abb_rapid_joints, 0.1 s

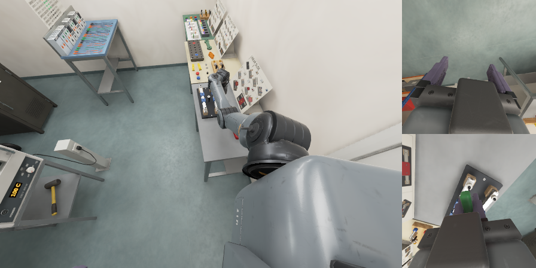R joints 17 36 61 52 55 -90 90, 202 -802 1010, 0 -3 -100, 53 85 -3, 20. L joints 29 -2 14 76 -32 -106 20, 579 275 1051, 0 0 -100, 0 -100 0, 94. Torso joints 638. Base. Head -77 60. Camera 175 -65 1754, 11 -49 -87, -98 -22 0
T_ROB_R: MoveAbsJ [17.4,36.1,60.8,52.1,54.9,-90.1,90.2], vmax, fine, tool0;
T_ROB_R: g_MoveTo 19.7;
T_ROB_L: MoveAbsJ [29.4,-2.2,13.9,75.7,-32.2,-106.4,20.1], vmax, fine, tool0;
T_ROB_L: g_MoveTo 94.0;
Set_torso [638.1];
Set_base [0.0,0.0,0.0];
Set_head [-77.4,60.2];

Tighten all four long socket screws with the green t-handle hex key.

T_ROB_R: MoveAbsJ [14.9,34.6,61.8,55.7,46.2,-91.9,77.7], vmax, fine, tool0;
T_ROB_R: g_MoveTo 10.8;
Set_head [-77.3,60.2];
